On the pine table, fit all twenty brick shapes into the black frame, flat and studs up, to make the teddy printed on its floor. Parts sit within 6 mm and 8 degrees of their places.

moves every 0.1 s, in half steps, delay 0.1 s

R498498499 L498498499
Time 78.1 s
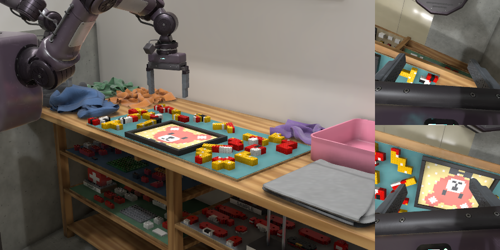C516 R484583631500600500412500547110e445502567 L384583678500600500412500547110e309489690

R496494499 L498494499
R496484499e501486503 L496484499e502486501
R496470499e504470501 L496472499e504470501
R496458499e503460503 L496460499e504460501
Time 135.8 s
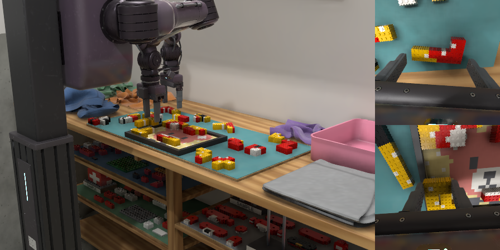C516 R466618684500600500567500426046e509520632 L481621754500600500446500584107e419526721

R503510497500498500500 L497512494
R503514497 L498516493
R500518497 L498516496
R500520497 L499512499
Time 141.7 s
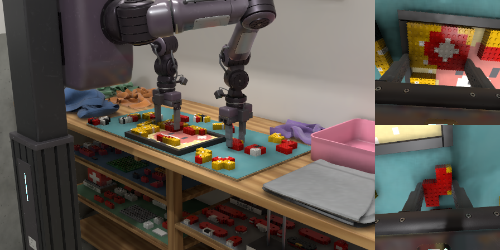C516 R537628641500600500576500566046e543515580 L479625687499600500567500426104e428510716

R499496499500500500490 L499496499
R497484500500500500490 L499482499
R497470500 L494468500e492476500
R494460500499504499500 L481468509501494499500
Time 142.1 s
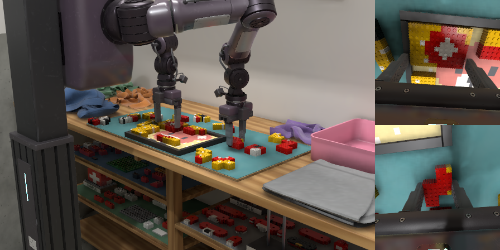C516 R537626641500600500576500566046e543514580 L479622687500600500567500426100e427509716

R490456502499508499500 L460478523500488500500
R475462507500522500500 L430496544499478499500e419514534
R459472511500542500500 L409510557499472499460e386548544
R438482517500562500500 L417514551500476500460e392558534
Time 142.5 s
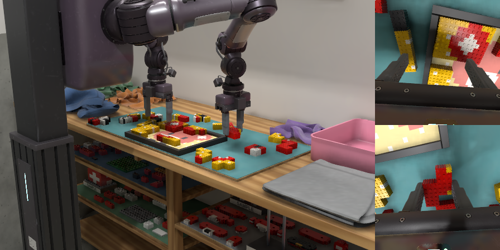C516 R532617642500600500586500550046e543511579 L466620696500600500578499437100e409510723

R423490521500576500500 L439512536500482500460e426540516
R422496520500582500500 L471506517501490501500e468516506
R420500519500584500500 L494500503
R421500517500584500500 L501498499500500500460
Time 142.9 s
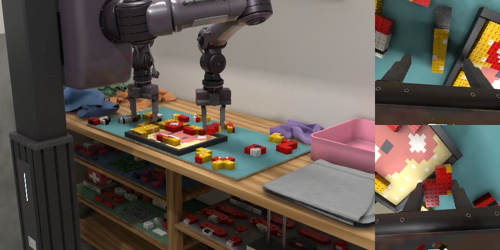C516 R515616647500600500600500492046e542515586 L457621701500600500583500444076e398515725

R423502519500582500500 L500498497500500500460
R426508518500576500500e485526549 L497498497500500500472
R436514517500566500500e483524547
R451512512500550500500e486522536
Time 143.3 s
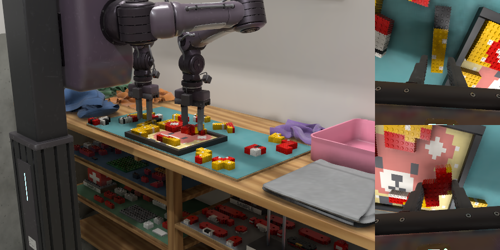C516 R499618651500600499579500439046e539521597 L457621701500600500583500444034e398515725

R468510508501536501500e491514522
R485506502501518501500e495508512
Re499502504
hold
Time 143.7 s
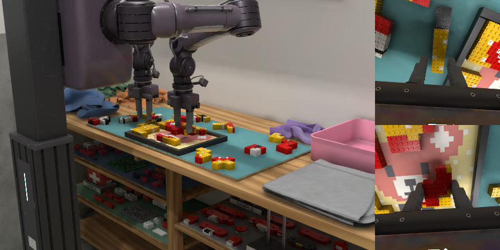C516 R495619653500600500568500427046e538523600 L457621701500600500583500444034e398515725

hold
R500498497501502499500
hold
R500500497500500500500 L503498497
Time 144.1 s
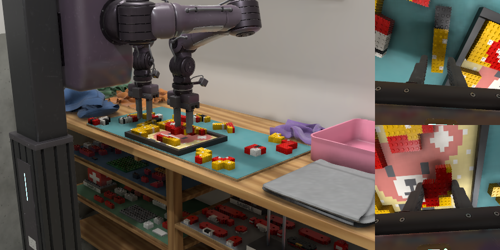C516 R495619653500600500567500426046e538523600 L457621701500600500583500444034e398515725

hold
hold
L500500497
hold
hold
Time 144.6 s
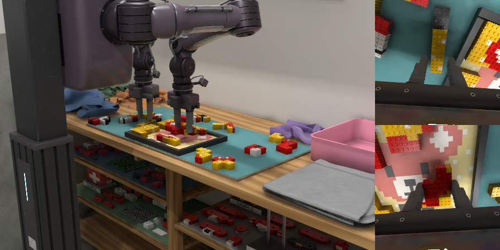C516 R495619653500600500567500426046e538523600 L458621701500600500583500444034e398515725

R499502499 L499504499
R499508499 L500512497
R500514497500502500500 L500516497
R500518497 L500518497
R500520497 L499516499
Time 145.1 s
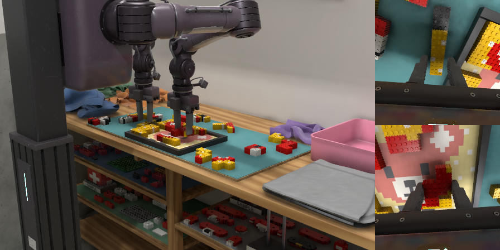C516 R495621653500600500567500426046e537524600 L458624701500600500583500444034e399517725

R500520497 L499510499500500500466
R500514497 L500506497
R499508499500500500510
R499504499500500500506
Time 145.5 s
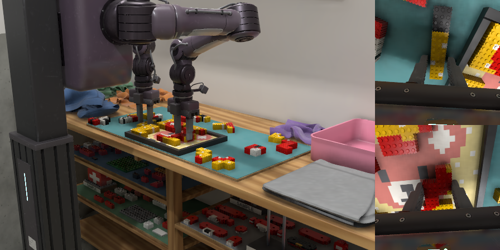C516 R495625653500600500567500426046e537526601 L458627701500600499583500444023e400518725

R500500497
hold
R500496497 L499496499
R500482497 L499484499
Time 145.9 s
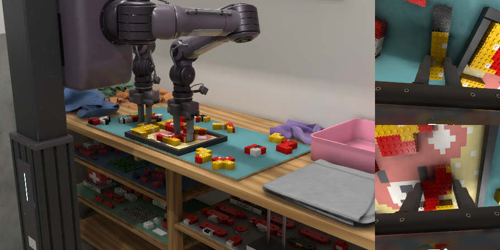C516 R495626653500600500567500426052e537526601 L458627701500600499583500444022e400518725

R501466499 L500470497
R513462498500506500500 L501460493501498501500
R531468496500514500500e508468486 L504456487501494501500e504476498
R555480496500526500500e509466473 L513462468500484500500e518482498
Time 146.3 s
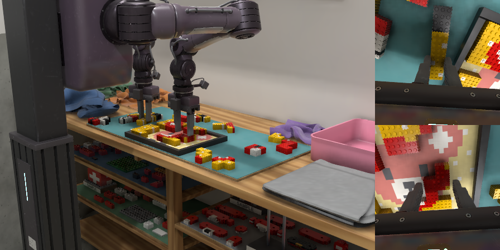C516 R497619653500600500564500423052e538521598 L458620701500600500584500445022e399514725

R580492495500540500500e513480466 L525472447500470500500e539492496
R600498495500548500500 L534484419500456500500e566504490
R612500494500554500482 L543492401500446500500
R616500493500556500500 L544496394500442500500
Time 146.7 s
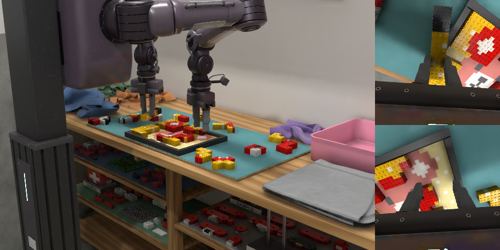C516 R516617652500600500537500407052e542519589 L464615687500600500595500469022e412514723

R616500493501556499500 L545498392500440500500
R614498494501556499500 L544498394500440500500e600520456
R615498497501556499500 L543498395500440500500e602502442
R613498498500556500500 L543498395499440499500e594498437
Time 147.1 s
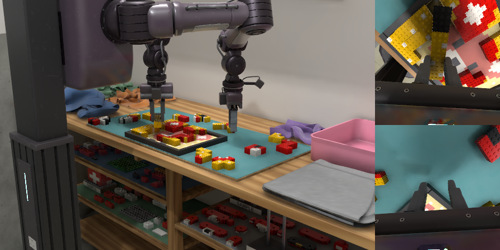C516 R539618651500600500499500400034e543520583 L473615666500600500600500509022e429518717

R612500497499556499500 L543500398499442499500e586494430
R603508497500552497500 L539508405500446500500e578502428
R588514497501544499500 L535514418500452500500
R565512497501534499500 L524514438499462499500
